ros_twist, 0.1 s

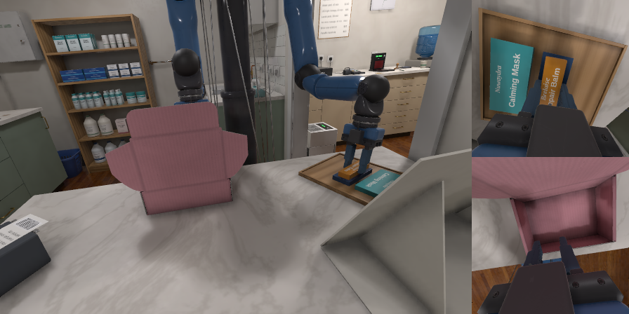R 440 -219 143, 21 0 -98, 0 -100 0, 35. L 527 234 40, 8 -15 -98, -89 -46 0, 33. Base. Camera 1091 -194 378, -91 12 -41, 16 98 -8

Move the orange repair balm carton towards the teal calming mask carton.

right_twist: {linear: {x: 0.000, y: 0.000, z: 0.000}, angular: {x: 0.00, y: 0.00, z: 0.00}}
right_gripper: {position: 0.035}
left_twist: {linear: {x: 0.000, y: 0.000, z: 0.000}, angular: {x: 0.00, y: 0.00, z: 0.00}}
left_gripper: {position: 0.061}
cmd_vel: {linear: {x: 0.000, y: 0.000}, angular: {z: 0.00}}
